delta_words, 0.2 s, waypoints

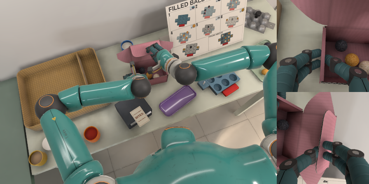R 25 721 494, -45 51 74, -30 -86 41, 0, tips 0 -10 146, 12 7 146, -12 6 146. L -54 827 433, -15 79 59, 97 1 24, 2, tips 0 9 145, 12 -9 146, -12 -9 146. Base. Camera 885, -4 92 40, 100 4 0

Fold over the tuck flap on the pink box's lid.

R right 2 down 1 tipnear 3 tipright 1t500513493i500490496m500491496 L right 0 tipaway 0 close 2t500489495i500508497m500508497 B500500500
